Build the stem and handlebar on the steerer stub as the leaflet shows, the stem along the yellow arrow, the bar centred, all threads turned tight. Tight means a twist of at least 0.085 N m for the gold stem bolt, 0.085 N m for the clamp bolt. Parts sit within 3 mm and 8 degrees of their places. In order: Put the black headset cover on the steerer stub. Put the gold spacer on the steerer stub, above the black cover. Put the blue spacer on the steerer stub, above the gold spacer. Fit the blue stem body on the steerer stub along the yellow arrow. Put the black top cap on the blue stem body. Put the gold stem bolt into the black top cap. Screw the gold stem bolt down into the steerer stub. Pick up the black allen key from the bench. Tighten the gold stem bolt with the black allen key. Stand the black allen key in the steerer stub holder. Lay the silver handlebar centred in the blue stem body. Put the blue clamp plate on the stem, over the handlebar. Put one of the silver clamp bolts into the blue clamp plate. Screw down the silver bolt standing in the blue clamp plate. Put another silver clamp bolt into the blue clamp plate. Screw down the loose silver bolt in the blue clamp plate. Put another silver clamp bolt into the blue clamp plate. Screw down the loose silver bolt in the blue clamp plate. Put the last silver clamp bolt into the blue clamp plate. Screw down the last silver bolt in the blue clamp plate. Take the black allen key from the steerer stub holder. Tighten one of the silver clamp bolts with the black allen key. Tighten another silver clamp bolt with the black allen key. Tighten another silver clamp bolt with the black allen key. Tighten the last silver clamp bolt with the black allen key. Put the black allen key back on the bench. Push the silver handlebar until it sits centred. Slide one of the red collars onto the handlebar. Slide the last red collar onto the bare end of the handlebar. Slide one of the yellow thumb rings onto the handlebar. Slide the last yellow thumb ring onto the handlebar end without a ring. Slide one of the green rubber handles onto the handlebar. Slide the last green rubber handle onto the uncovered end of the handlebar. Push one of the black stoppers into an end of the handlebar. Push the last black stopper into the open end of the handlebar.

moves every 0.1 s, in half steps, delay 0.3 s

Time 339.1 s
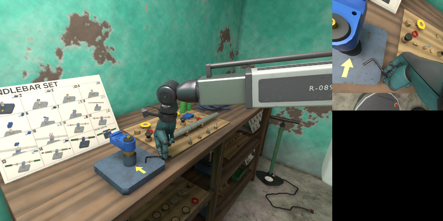C521 R500599398519586453469551580003t516541621i524561623m506556622r492531575l483532567e526537393

Rt500502500i500499500m500498500r500500499
Rt500501500i501500500m500501500r500501502l500500502
Rt500500499i501501500
Rt500499499i500502500m500501499
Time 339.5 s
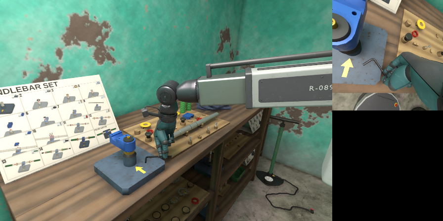C521 R500599398519586453469551580003t516540621i523561622m506555623r492529571l483530562e526537393

Rm500501499
Rt500498500i500502500m500502500
Rt500496500i500504500m500504500
Rt500495500i500502500m500505500r500500501l500501502
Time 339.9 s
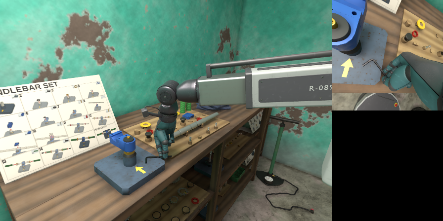C521 R500599398519586453469551580005t516539621i524562623m506557623r492530573l483530564e526537393

Rt500495501i500501500m500504500r500500502
Ri500498500r500501503l500501502
R500494506r500501503l500501502
R497484511l500501504
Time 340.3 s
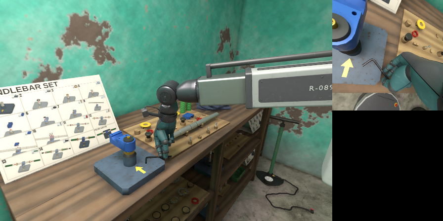C521 R500599398519586453469551580014t516534621i524565623m507562622r492530575l483531565e526537393

R495476515t500499500l500501504
R495474515
R497482511
R498492507
